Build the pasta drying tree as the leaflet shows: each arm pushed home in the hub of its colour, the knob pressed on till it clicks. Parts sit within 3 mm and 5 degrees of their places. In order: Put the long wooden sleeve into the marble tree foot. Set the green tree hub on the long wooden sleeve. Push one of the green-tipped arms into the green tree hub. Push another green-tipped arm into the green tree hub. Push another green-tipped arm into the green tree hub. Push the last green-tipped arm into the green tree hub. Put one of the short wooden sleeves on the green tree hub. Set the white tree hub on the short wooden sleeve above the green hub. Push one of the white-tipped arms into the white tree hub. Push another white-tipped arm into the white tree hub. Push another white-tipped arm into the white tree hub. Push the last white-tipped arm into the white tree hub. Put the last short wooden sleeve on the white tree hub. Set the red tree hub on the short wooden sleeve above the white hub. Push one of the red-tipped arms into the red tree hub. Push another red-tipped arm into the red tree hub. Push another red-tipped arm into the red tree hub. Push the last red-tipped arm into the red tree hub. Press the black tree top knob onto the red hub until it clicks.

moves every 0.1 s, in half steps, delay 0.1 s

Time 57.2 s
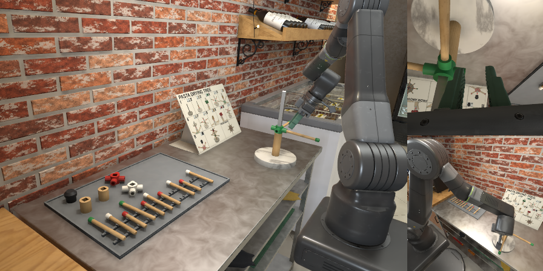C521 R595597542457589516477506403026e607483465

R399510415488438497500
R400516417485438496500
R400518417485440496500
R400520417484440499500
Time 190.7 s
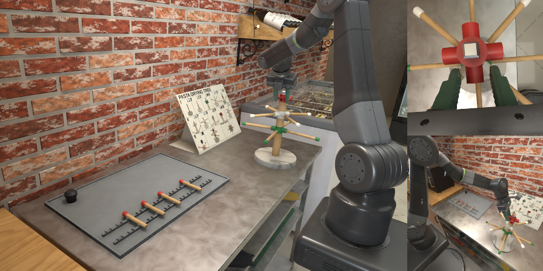C521 R588573555523589539586500449036e589478452

hold
R496480491
R491466481
R488464477499500498500
R483474473494498499500
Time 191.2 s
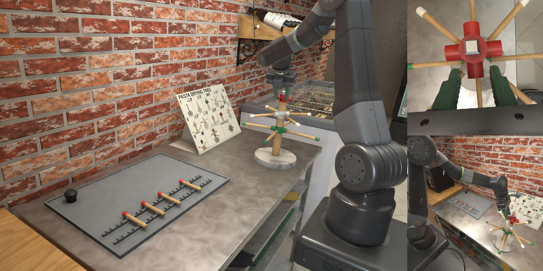C521 R587568553523589539586500449036e589477449

R468488459485492496500
R452506444477486492500
R429530430471478491500
R416548425466470490492
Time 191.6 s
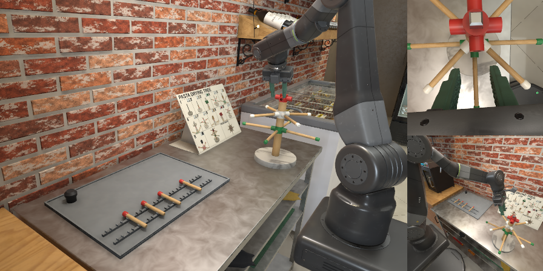C521 R579568544524592530589491456036e586476446

R409558425461464491500
R408564428463462493500
R408568431464460494500
R408568431466460495500
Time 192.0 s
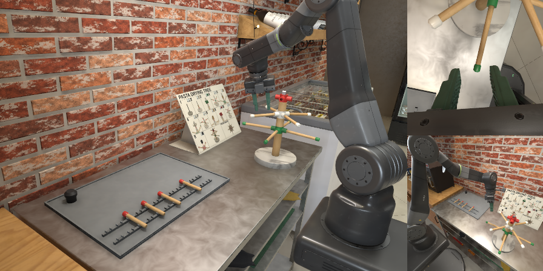C521 R562579530525596513596477481036e578479448

R409568433468460496500
R411568431468460496500
R412568433469460498500
R410568434470460500500
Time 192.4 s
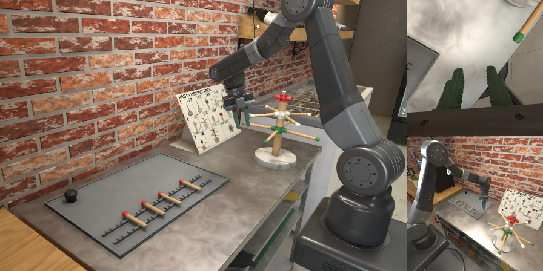C521 R540596514529596496594473521028e561488453

R411568436471460501500
R411568436474462502500
R411570436475462503500
R414568436475462503500
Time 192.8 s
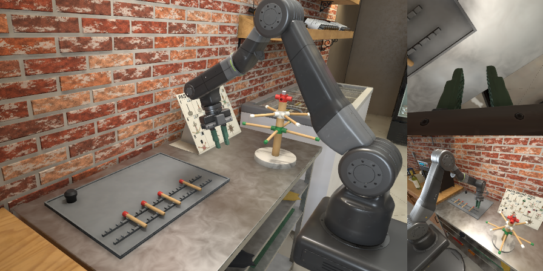C521 R520611501532594485583480552028e545499454

R419566440476464505500
R427562447479466505500
R441552456482472506500
R457542467485478506500
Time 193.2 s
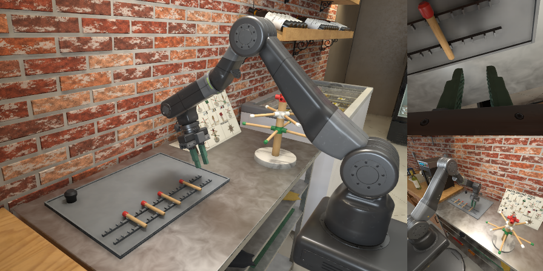C521 R503625489534591478566493575028e531511452

R473530480489486505500
R486520488494492502500
R495508494
hold
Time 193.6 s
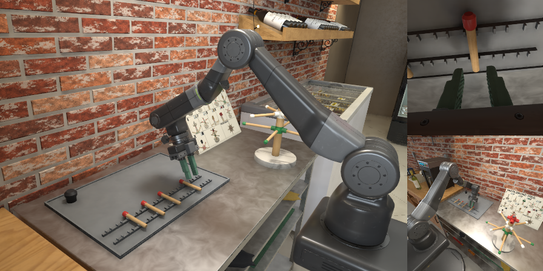C521 R498630485535591475559499581028e528515452

hold
hold
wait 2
R501498502
R504500502
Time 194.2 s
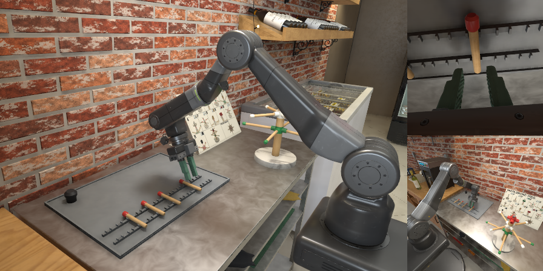C521 R498631485535591475559499581028e528515452

R504500502
hold
hold
hold
R502518499
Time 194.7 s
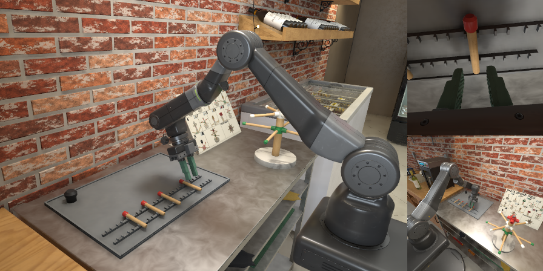C521 R498631485535591475559499581028e528515452

R503538500
R501548502
R503542500
R502524499
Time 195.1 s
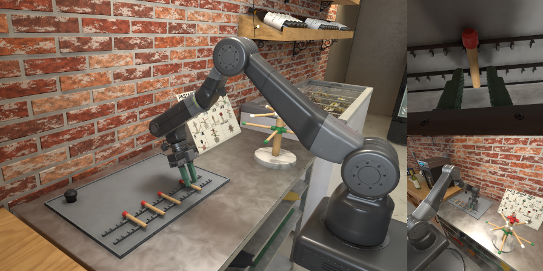C521 R498640485535590475559499581028e525521454

hold
hold
R502498499500500503472
hold
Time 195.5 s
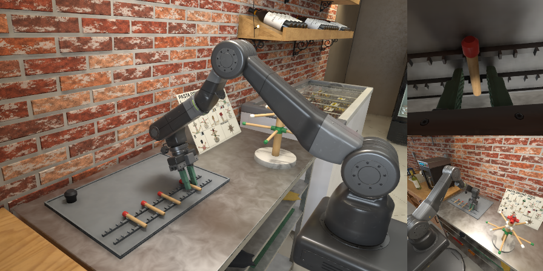C521 R498641485534591475559500581028e524521454

R502498499500500500500
hold
hold
hold
R503496500
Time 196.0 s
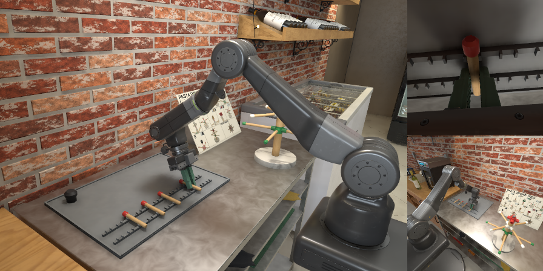C521 R498641485534591475559500581011e524521454

R503486500
R503472500
R502460499
R502458499
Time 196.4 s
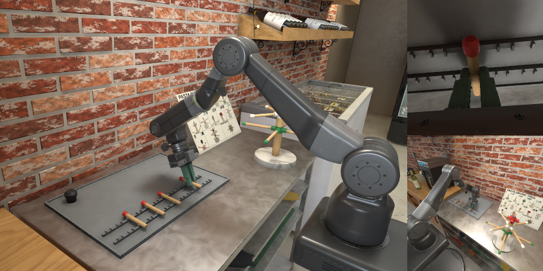C521 R498637485534591475559500581011e525519454

R502466499
R502478499
hold
hold
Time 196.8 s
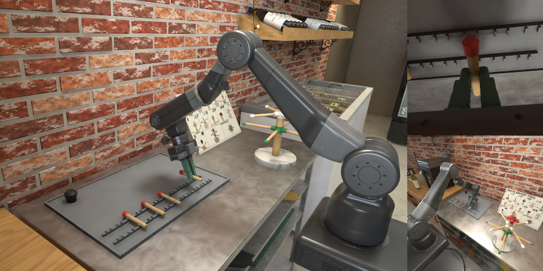C521 R498631485534591475559500581011e528515452

hold
R512488503502510499500
R527476510504522499500
R548462522508536497500
R566454529508548494500
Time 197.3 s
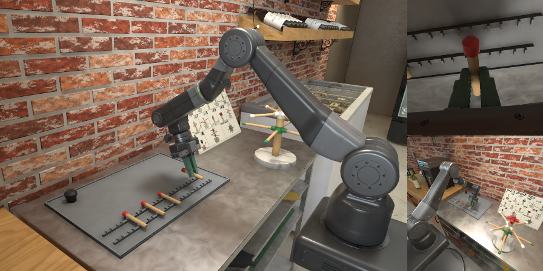C521 R502628487532591474568498574011e533510454

R584446538509556491500
R599442544509562491500
R604442548511566492500
R604444548511566492500
